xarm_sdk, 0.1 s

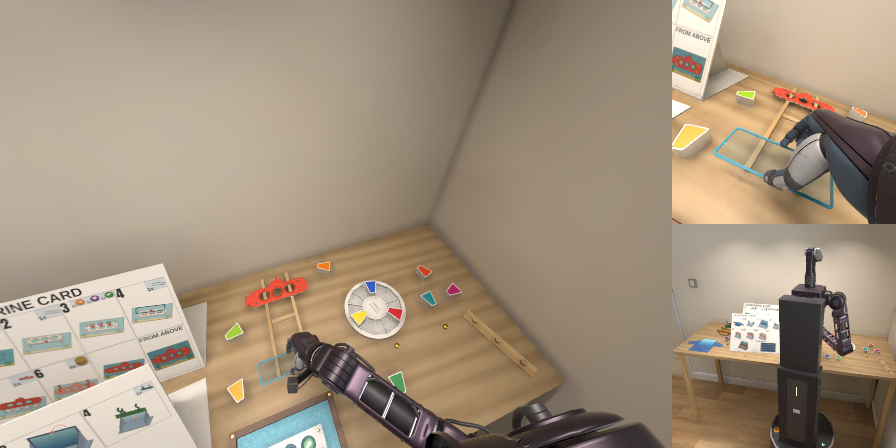R 336 53 54, -6 45 -89, 99 14 0, 24, tips 13 13 105, 12 62 105, 5 37 55, -8 34 50, -18 34 45. Base. Camera 130 -18 724, 68 -14 -72, -21 -98 0
arm.set_servo_cartesian([335.9, 53.4, 54.0, 179.9, -27.0, 98.1])
arm.set_gripper_position(249)
arm.move_thumb(12.5, 13.0, 104.7)
arm.move_index(12.4, 61.6, 105.5)
arm.move_middle(5.5, 36.9, 54.7)
arm.move_ring(-8.4, 34.2, 49.6)
arm.move_little(-17.8, 33.8, 44.6)
base.move(0.0, 0.0, 0.0)

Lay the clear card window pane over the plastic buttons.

arm.set_servo_cartesian([292.5, 56.4, 67.1, 180.4, -27.2, 97.9])
arm.set_gripper_position(87)
arm.move_thumb(12.6, 22.9, 102.7)
arm.move_index(13.4, 52.5, 103.5)
arm.move_middle(5.5, 36.9, 54.6)
arm.move_ring(-8.8, 34.6, 49.4)
arm.move_little(-17.5, 34.0, 44.3)
base.move(-0.1, 0.0, 0.0)
